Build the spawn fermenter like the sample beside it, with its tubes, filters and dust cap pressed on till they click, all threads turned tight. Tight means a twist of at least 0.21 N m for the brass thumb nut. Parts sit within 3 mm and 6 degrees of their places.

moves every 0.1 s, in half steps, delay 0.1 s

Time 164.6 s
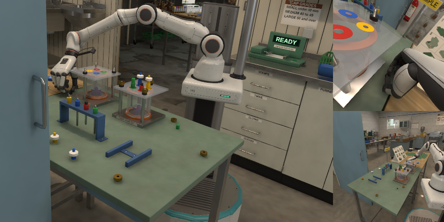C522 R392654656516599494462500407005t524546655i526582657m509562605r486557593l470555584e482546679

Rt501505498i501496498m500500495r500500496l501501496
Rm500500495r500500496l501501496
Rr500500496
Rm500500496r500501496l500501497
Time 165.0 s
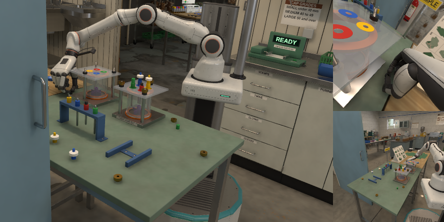C522 R392654656516599494462500407004t524546654i526582656m509561598r486557588l470557579e482546679

Ri500496499m500500496r499501496l500501497
R501488499
R501470499m500501496r499501496l500501497
R501450499
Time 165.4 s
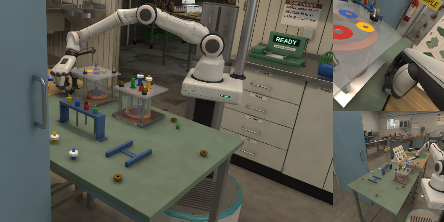C522 R392653656516599494462500407004t525546654i526582657m509561593r486558583l470558575e482544679

R503434500t500505499i501495498m500501497r500502498l500501498
R501418501m500502498r500502499
R503404500
R506396500r499502499
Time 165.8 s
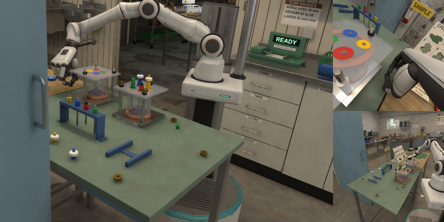C522 R392640656515599494462500407004t524547655i526582657m509563590r486559580l469559573e485538679

R508396500
R522402507
R540408515
R563424524
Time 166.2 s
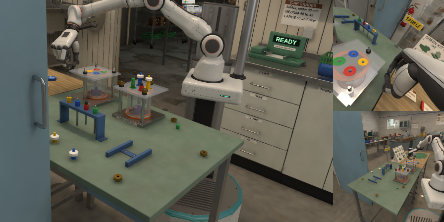C522 R395616657515599494462500407005t524547655i526581657m509564589r485561580l469559573e493522679

R579444530
R589462535
R592474535
R579496530500500494500
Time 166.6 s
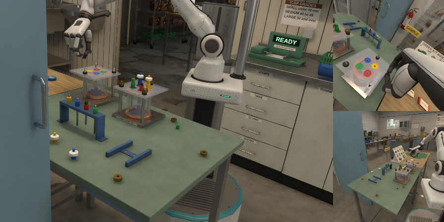C522 R409605663514599494462500407005t524547655i526581657m509564589r485561580l469559573e504509680

R552528518
R524540508
R510526502
hold
